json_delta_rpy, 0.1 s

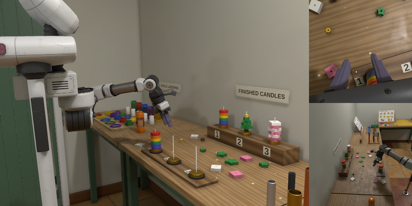R 685 182 142, 36 1 -93, 3 -100 0, 42. Base. Camera 161 -1128 483, 32 93 -17, 94 -33 -3

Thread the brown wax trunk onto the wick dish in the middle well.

{"arm": {"position": {"x": 25.0, "y": 7.5, "z": -7.3}, "rotation": {"roll": 0.0, "pitch": 0.1, "yaw": 0.9}, "grip": 0.35}}
